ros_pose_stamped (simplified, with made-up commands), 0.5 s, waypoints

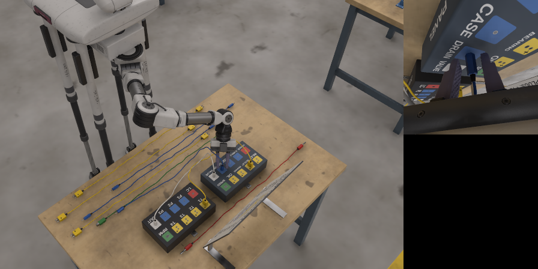R 794 46 83, 40 -41 -82, 71 71 0, 30. Base. Camera 1511 -815 1649, -45 45 -77, 70 71 1
pose: {position: {x: 0.7935, y: 0.0456, z: 0.0826}, orientation: {x: 0.366, y: 0.881, z: -0.117, w: 0.277}}
gripper: {position: 0.0302}
base: {forward: 0.0000, left: 0.0000, turn_left: 0.000}

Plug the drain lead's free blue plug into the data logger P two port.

pose: {position: {x: 0.7861, y: 0.0529, z: 0.1047}, orientation: {x: 0.365, y: 0.882, z: -0.112, w: 0.276}}
gripper: {position: 0.0303}
base: {forward: -0.0001, left: -0.0002, turn_left: 0.000}
